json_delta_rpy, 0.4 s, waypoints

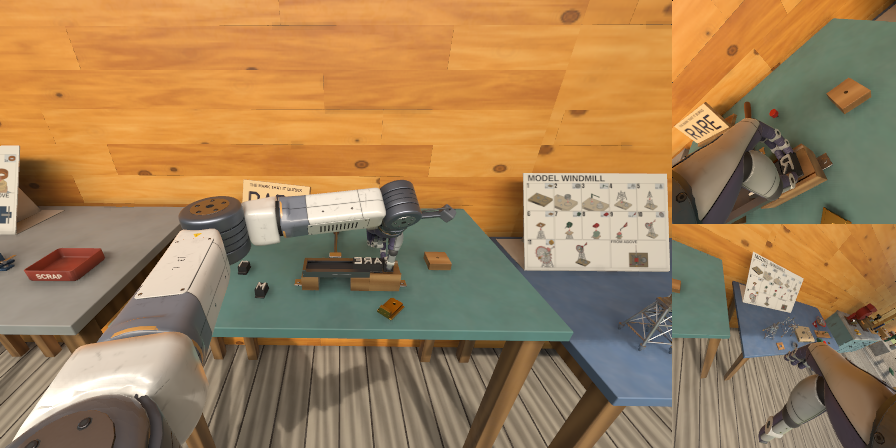R 538 -199 332, 0 0 -100, 100 0 0, 96, tips 15 -12 123, 21 106 124, 4 106 125, -13 107 122, -28 104 102. L 634 358 75, 0 0 -100, -73 -68 0, 23, tips 15 -26 124, 24 -63 126, 7 -64 125, -11 -43 56, -22 -42 51. Head 42 28. Camera 118 61 485, 65 59 -47, 67 -74 0

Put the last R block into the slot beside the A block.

{"right": {"position": {"x": -0.5, "y": 0.2, "z": -0.5}}, "left": {"position": {"x": -16.8, "y": 18.3, "z": -2.8}, "grip": 0.08, "thumb": {"thumb_x": 2.0, "thumb_y": -21.3, "thumb_z": -6.5}, "index": {"index_x": -1.9, "index_y": 11.5, "index_z": -3.8}, "middle": {"middle_x": -1.0, "middle_y": 9.4, "middle_z": -3.8}, "ring": {"ring_x": -0.2, "ring_y": -0.3, "ring_z": -0.3}, "little": {"little_x": 0.4, "little_y": 0.0, "little_z": 0.0}}}
